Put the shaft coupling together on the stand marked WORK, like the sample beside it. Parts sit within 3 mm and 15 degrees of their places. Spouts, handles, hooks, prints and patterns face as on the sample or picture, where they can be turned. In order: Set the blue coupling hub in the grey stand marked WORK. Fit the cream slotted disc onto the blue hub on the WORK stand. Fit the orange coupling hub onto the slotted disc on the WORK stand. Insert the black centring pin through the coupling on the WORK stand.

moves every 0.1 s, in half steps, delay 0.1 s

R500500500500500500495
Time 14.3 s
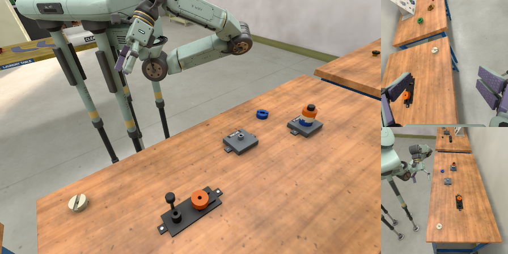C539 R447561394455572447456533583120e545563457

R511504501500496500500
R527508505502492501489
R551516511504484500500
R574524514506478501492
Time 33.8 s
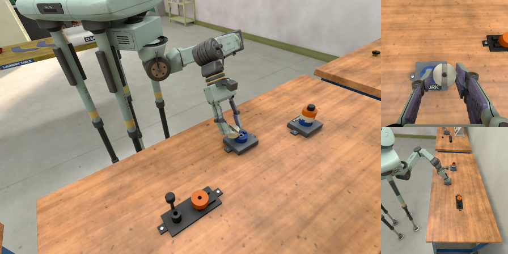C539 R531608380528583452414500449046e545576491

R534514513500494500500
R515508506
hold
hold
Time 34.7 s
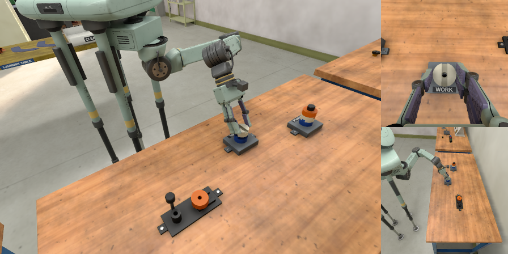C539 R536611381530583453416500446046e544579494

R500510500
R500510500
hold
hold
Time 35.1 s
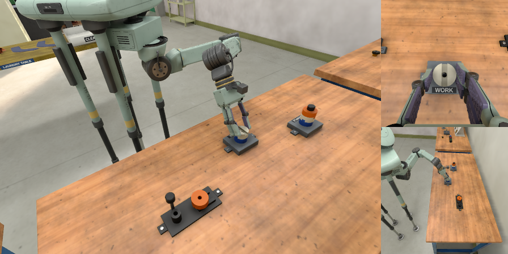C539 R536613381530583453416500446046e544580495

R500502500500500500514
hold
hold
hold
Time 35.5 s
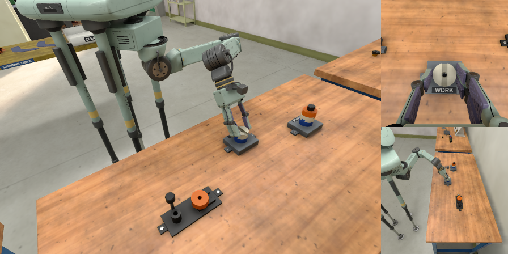C539 R536613381530583453416500446054e544580495

hold
hold
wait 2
R500484500500500500505
R500468500500502500511
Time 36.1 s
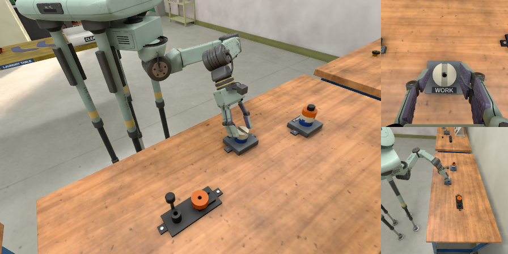C539 R536613381530583453416500446060e544580495

R496460498500510500500
R495464493500520500500
R488472480500528500500
R478482468500534500500
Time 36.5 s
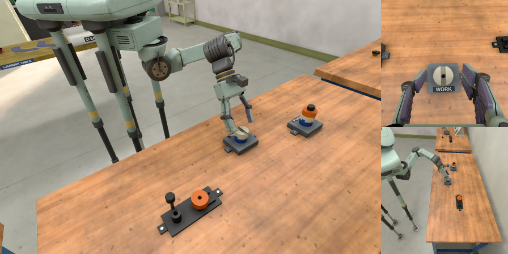C539 R535605380525583451411500455071e544578494

R469488452500538500500
R459492440500538500500e517512443
R451498426500536500500
R445502416500534500500
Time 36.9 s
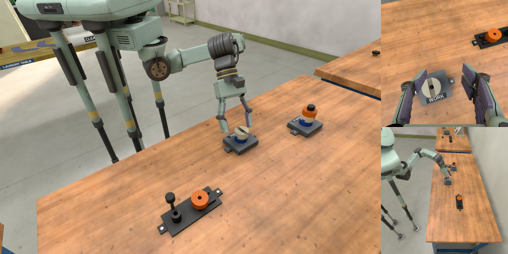C539 R528602369511583446402500481071e547579482

R441506410500532500500
R440508412498530499500
R445510416498532499500
R447510420497536501500
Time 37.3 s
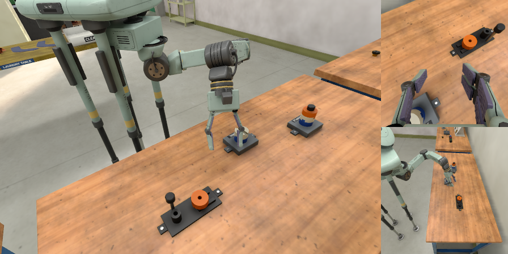C539 R515604351498584445400500504071e549579462

R451510426499536502500
R451508426500536500500
R454506433498534499500
R459506440497530501500
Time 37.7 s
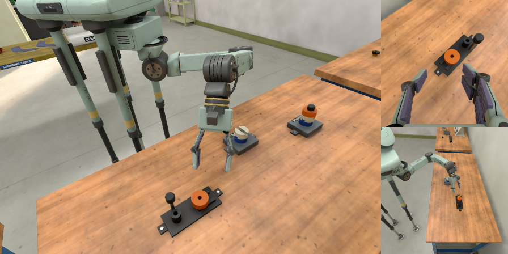C539 R505606335483584448405500531071e546581445

R469506456499522502500
R479504471500514500500
R490502485
R497500496498502499500
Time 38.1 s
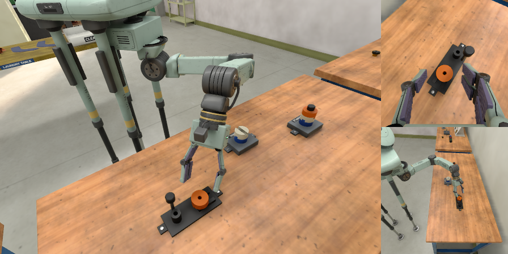C539 R499607326475584451411500545071e544582437

R502500501
hold
R500502500
R499514497e501514498
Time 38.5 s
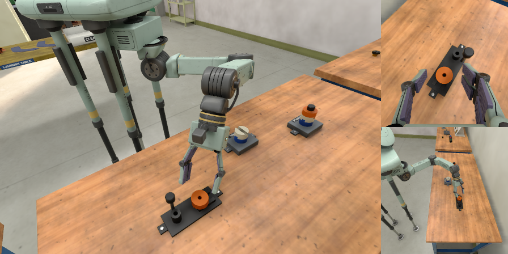C539 R499607326475583450411500545071e544582437

R498528495
R498540495
R497546496500500500495
R499540497
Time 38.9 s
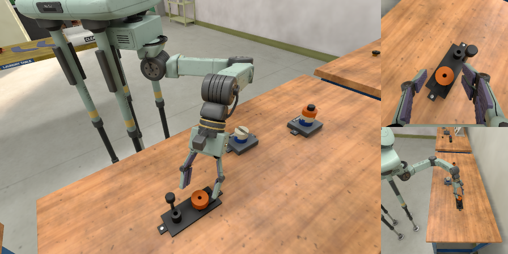C539 R498612325475583450411500545071e544586437

R500532500500500500486
R500518500
R500508500500500500460
R500502500500500500460
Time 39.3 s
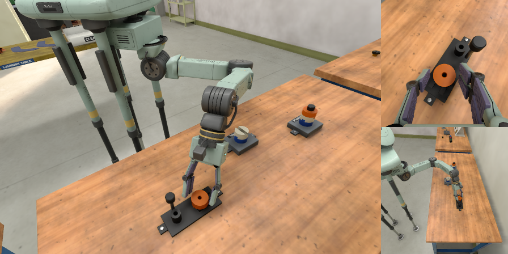C539 R498619325475583450411500545054e544589438

R500502500500500500460
R500502500500500500490
R500502500500500500490
R500502500500500500490
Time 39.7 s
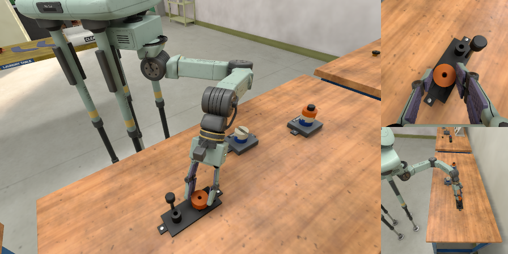C539 R498619325475583450411500545046e544589438

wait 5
R500488500500498500500
R502474501500496500500
R502468501500486500500
R504472505500474500500
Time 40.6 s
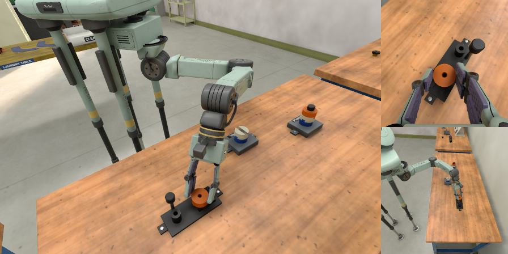C539 R498615325478583450408500540046e544587438

R510476512500466500500
R515476519500462500500
R517478527500462500500
R522478532500462500500
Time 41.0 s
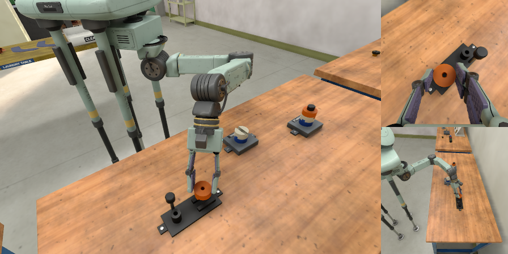C539 R501611329492583445401500515046e545580441

R527480539500462500500
R532482546500462500500
R536482555500462500500e506480544
R542482563500462500500e506484548
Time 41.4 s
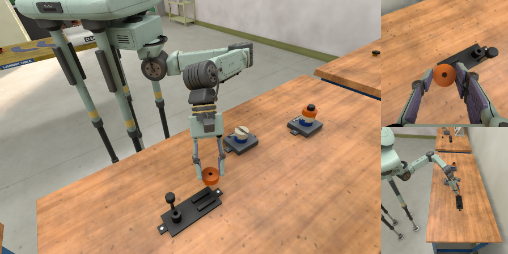C539 R508607338507583445401500487046e547575449

R545484569500460500500
R551484575500460500500
R553486580502462501500
R554486585502462501500
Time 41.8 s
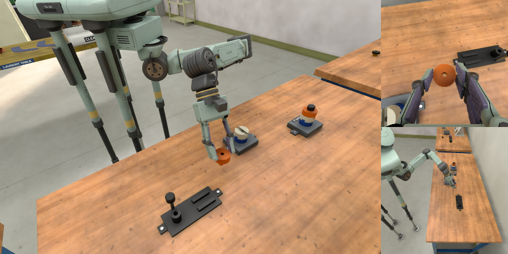C539 R518604354523583449409500459046e548571463

R552488582500462500500
R548490575501462498500
R544494566503460499500
R538496556502460501500
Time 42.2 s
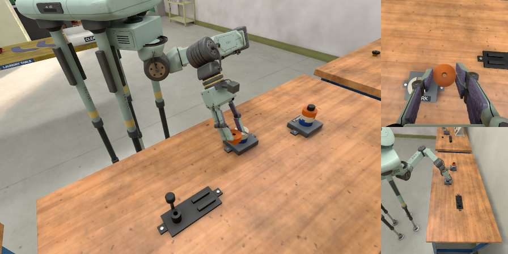C539 R528602370536583458424500435046e546568475

R531498548500462500500
R526500541500462500500
R520504531500464500500
R513504523500468500500
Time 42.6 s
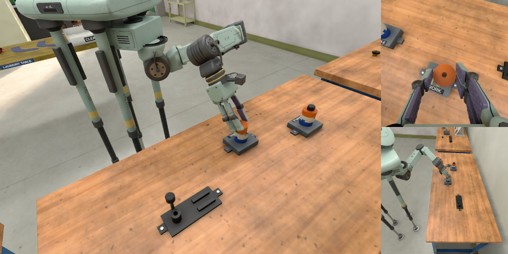C539 R534603379546583469445499417046e545564478

R509506514500476500500
R504506509500486500500
R503504504501494498500
hold
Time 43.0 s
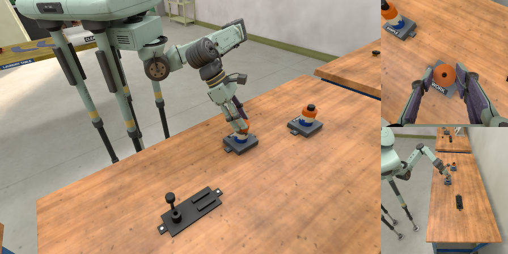C539 R536604381550583475455500411046e545562477

hold
R500498500500496500500
R498500499500494500500
R498500499500490500500
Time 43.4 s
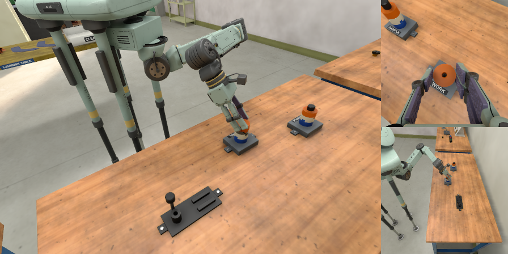C539 R536604381550583476457500410046e545562476

R500498500500488500500
R500498500500490500500
R498500499500492500500
R497502501
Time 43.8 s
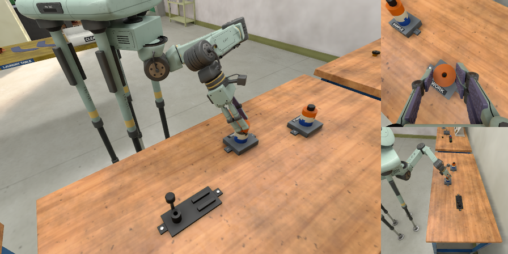C539 R536604381552583480464500407046e545561473

R499502502
R499506502e503512499
R500510500e503512499
R500510500
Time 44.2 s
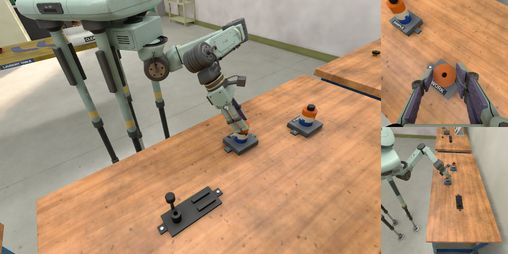C539 R535606381552583480465500406046e545562472

R500508500
hold
R500502500
hold
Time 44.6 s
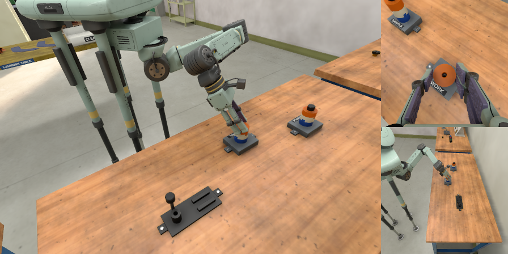C539 R535607381552583480465500406046e545562473

hold
R500502500500500500513
hold
hold
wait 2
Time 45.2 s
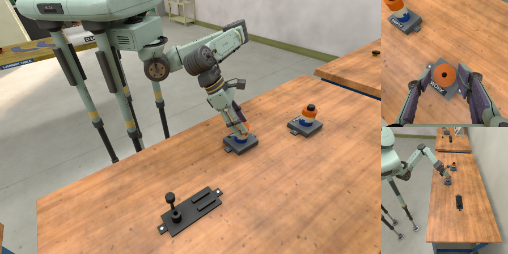C539 R535607381552583480465500406059e545563473

hold
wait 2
R500482500500500500495
R500466500500502500489
R496458495500510500500
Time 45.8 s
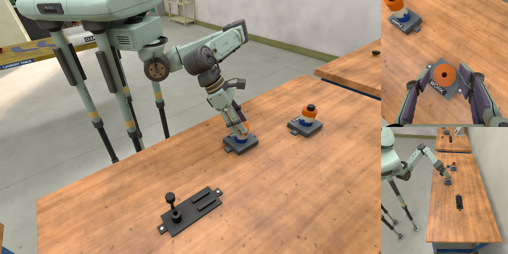C539 R535605381552583480465500407055e545561473

R489460487500520500500
R475466471500528500500
R456474454500534500500
R440482434500536500500
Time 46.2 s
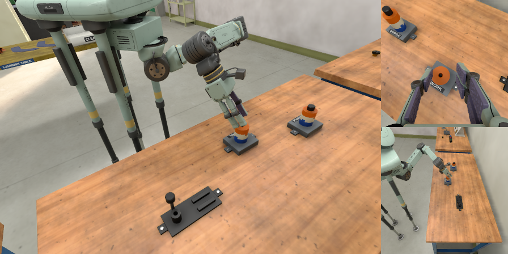C539 R532597376548583472450500413048e545559471

R429490424500532500500
R424494421500528500500
R424496421500526500500e491496414
R422500420499528502500
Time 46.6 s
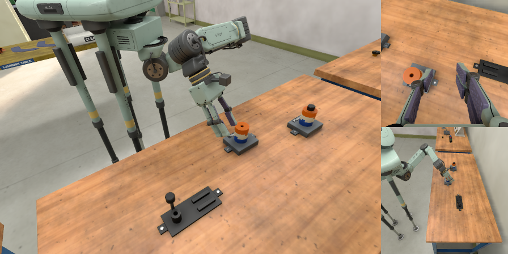C539 R516595360541583463432501427048e543557454

R423502419499530502500
R423502419498532499500
R423500419498534499500
R422500420499536502500
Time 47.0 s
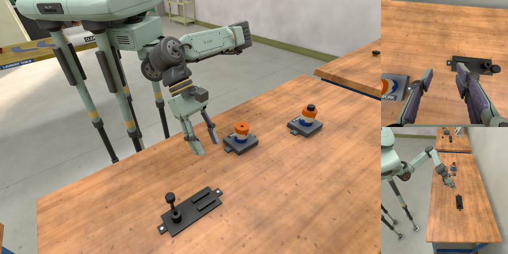C539 R500595343532583455417501444048e539557436

R426500422499534502500
R430500427498532499500
R435502434498530499500
R453502452499522502500
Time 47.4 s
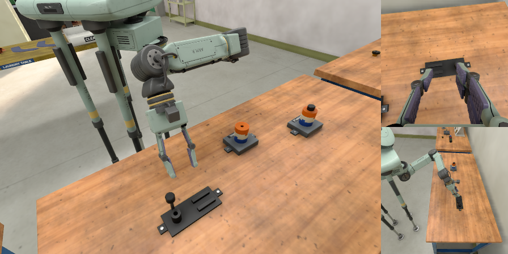C539 R484595327520583449406501465048e533559422

R471500469499514502500
R486500484
hold
hold
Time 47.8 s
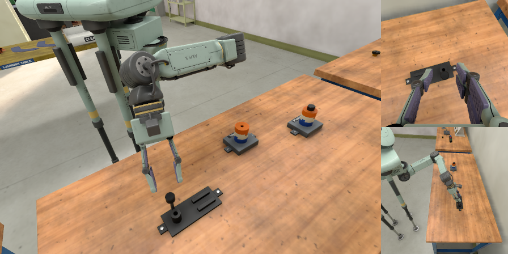C539 R478595321515583447404500474048e531559419

hold
hold
R501514498
R503528495
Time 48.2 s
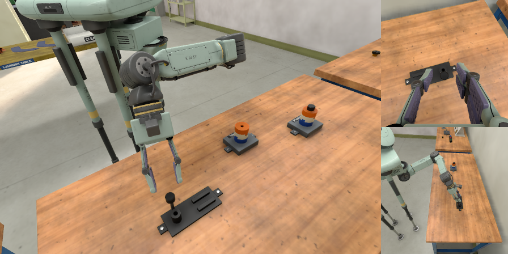C539 R479596321515583447404500474048e531560419

R503540495
R501544494500502500495e508528498
R501542498e506528497
R501532498500500500485
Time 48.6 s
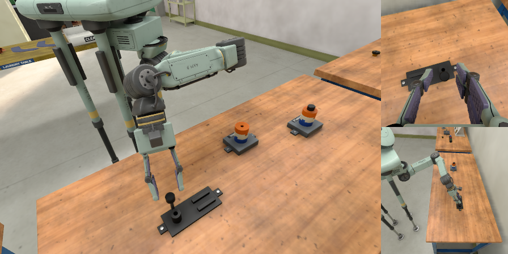C539 R479604320514583447403500474046e532565418

R500518500
R500508500500500500461
R500504500
hold
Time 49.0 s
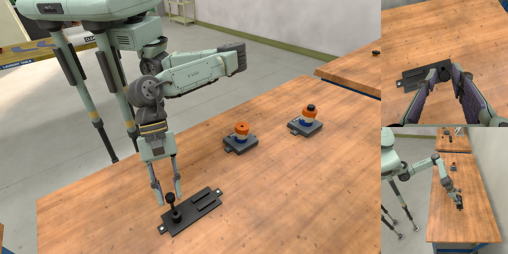C539 R479608320514583447403500474029e532566418

hold
R500484500
R499466502
R505444507500494500500
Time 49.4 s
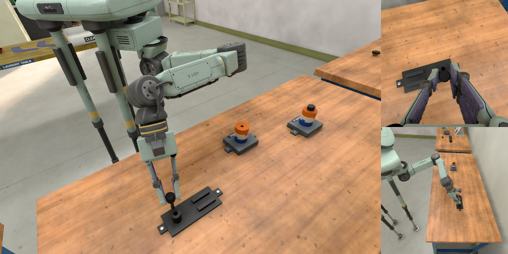C539 R479606320514583447403500474023e532565418

R517434516498486499500
R538438538498482499500
R558452562500480500500
R573468577500482500500
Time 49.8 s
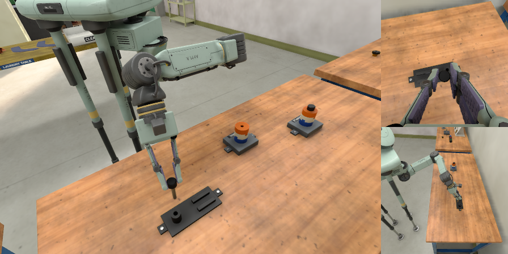C539 R485594326520583448406500465023e534558425

R574478578502484501500
R576484579502486501500
R575486580502488501500e531510587
R575488580501486498500
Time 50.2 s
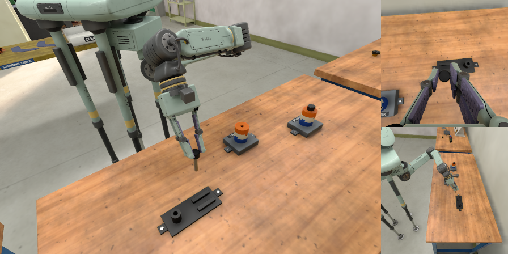C539 R500589342525583450411499455023e541558444

R577490581501484498500
R577490581500486500500
R577490581502488501500
R577492581502488501500
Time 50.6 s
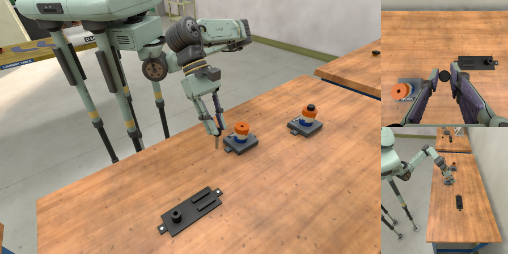C539 R514587357529583452415500447023e545560459

R574494578501486498500e503524588
R569500575501484498500
R560504566500484500500
R544508546500486500500
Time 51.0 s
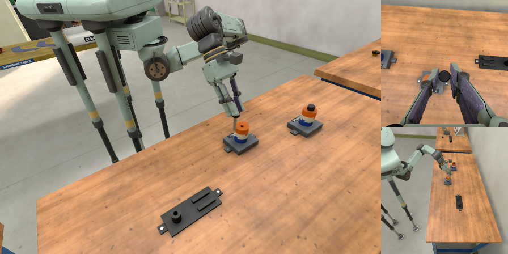C539 R531586376535583456422500438023e545566482

R524512527500488500500
R511510510
hold
hold
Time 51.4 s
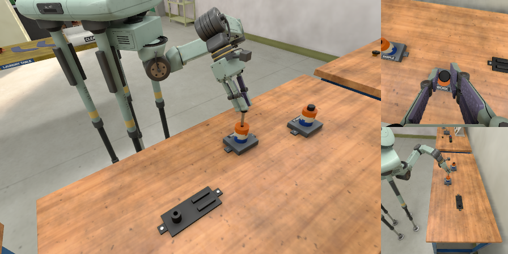C539 R536587381537583459426500433023e545567485

hold
R500502500
R500506500
R500508500
R500512500
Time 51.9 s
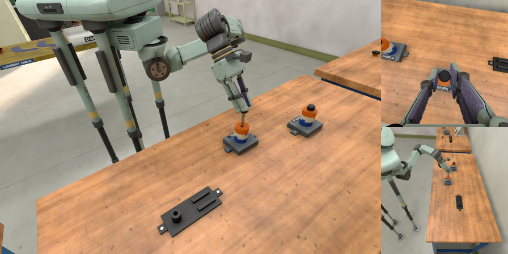C539 R536589381537583459426500433023e545567486

R500520500
R500530500
R500534500
R500534500
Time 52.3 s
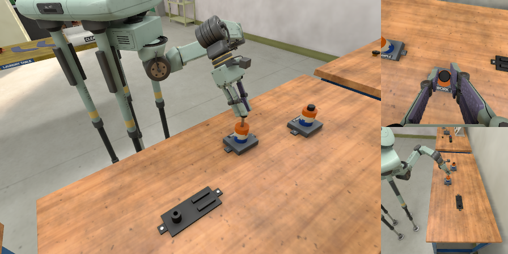C539 R536594381537583459426500433023e545570486

R500532500
R500530500
R500522500
R499516502
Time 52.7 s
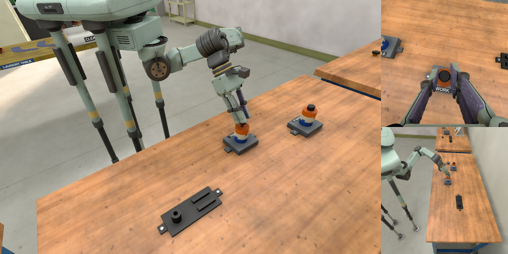C539 R536600381537583459426500433023e545573487

R500512500
R500510500
R500506500502500501500
hold
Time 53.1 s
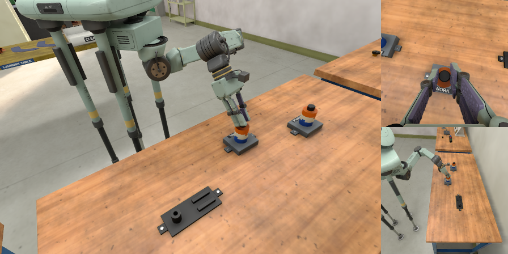C539 R536603381537583459426500433023e545574487

hold
hold
R500500500500500500514
hold
hold
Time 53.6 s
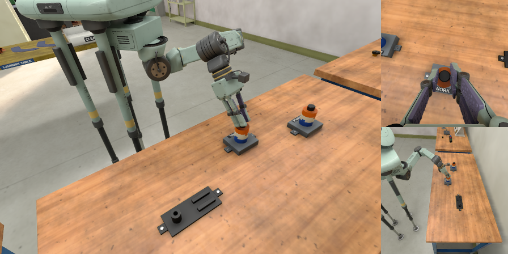C539 R536603381537583459426500433027e545574487

hold
hold
hold
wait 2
R500486500500500500514
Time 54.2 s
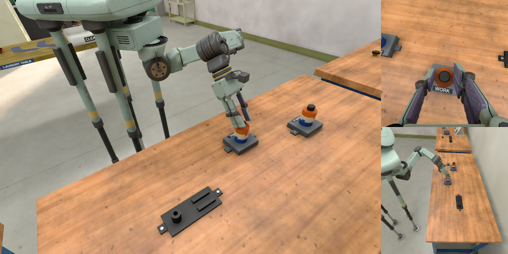C539 R536603381537583459426500433037e545574487

R499468502500500500528
R494446506e498480495
R489432512500500500540
R479432523
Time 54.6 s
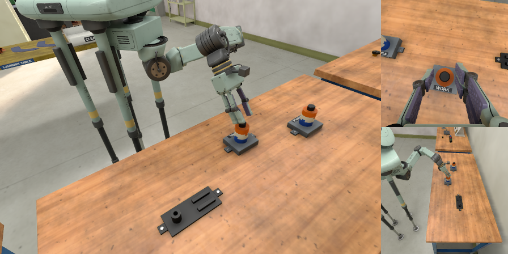C539 R536597381537583459426500433047e545571487

R471442530
R473460529
R482474522
R489490512
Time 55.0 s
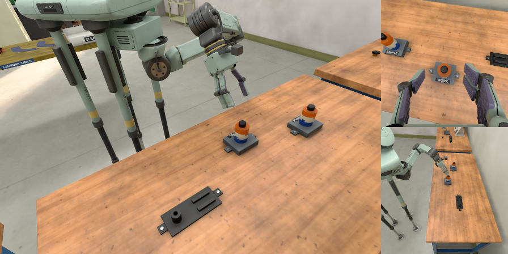C539 R530584387537583459426500433080e543565489

hold
hold
R501500498
hold
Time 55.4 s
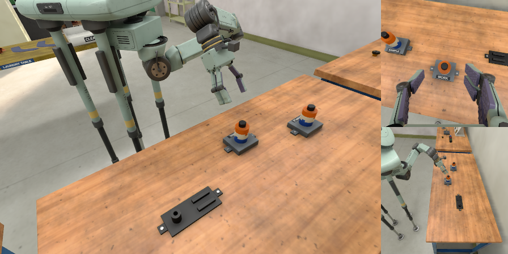C539 R529583388537583459426500433080e543564489

hold
hold
hold
hold
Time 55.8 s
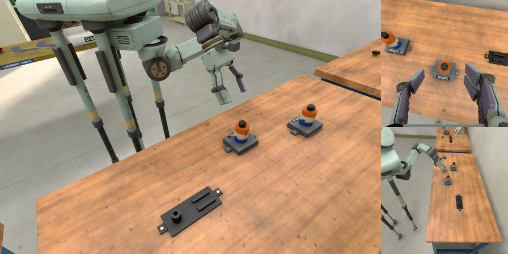C539 R529583388537583459426500433080e543564489

hold
hold
hold
hold
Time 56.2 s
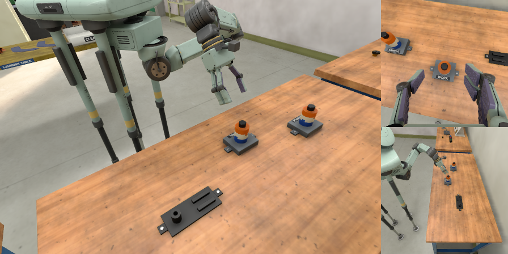C539 R529583388537583459426500433080e543564489

done
